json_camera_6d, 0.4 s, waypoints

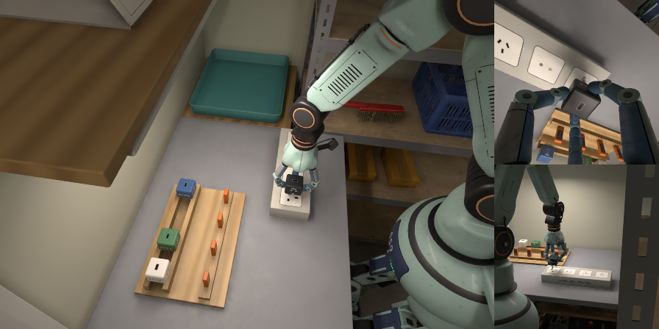R 129 46 874, -3 66 75, -17 74 -65, 38, tips 0 -21 142, 27 12 145, -28 12 145. Base. Camera 1597, 2 -65 -76
{"arm": {"position": [0.129, 0.046, 0.874], "rotation": [0.985, 0.149, -0.089, -0.171, 0.739, -0.652], "gripper": 0.038, "thumb": [0.000, -0.021, 0.142], "index": [0.027, 0.012, 0.145], "middle": [-0.028, 0.012, 0.145]}, "base": [0.000, 0.000, 0.000]}

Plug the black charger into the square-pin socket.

{"arm": {"position": [0.128, 0.051, 0.877], "rotation": [0.985, 0.150, -0.088, -0.171, 0.752, -0.637], "gripper": 0.024, "thumb": [0.000, -0.003, 0.132], "index": [-0.011, -0.003, 0.120], "middle": [0.012, -0.003, 0.121]}, "base": [0.000, 0.000, 0.000]}
